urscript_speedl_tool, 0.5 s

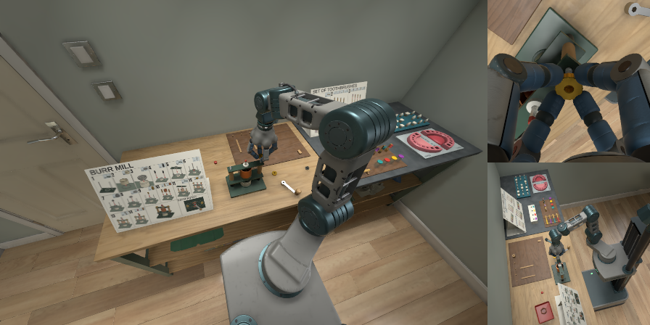R 79 537 494, 0 100 0, 19 0 -98, 22, tips 0 -21 157, 21 0 157, 0 20 157, -20 0 157. Base. Head -15 50. Camera 1561, 0 76 64, 100 0 0

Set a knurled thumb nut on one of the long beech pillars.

speedl(in_tool([-0.001, -0.001, 0.043, 0.00, 0.00, -0.07]), a=5)
rq_move(243)
set_thumb([0.000, 0.000, 0.000])
set_index([0.000, 0.000, 0.000])
set_middle([0.000, 0.000, 0.000])
set_ring([0.000, 0.000, 0.000])
set_base([0.000, 0.000, 0.000])
set_head([0.00, 0.00])
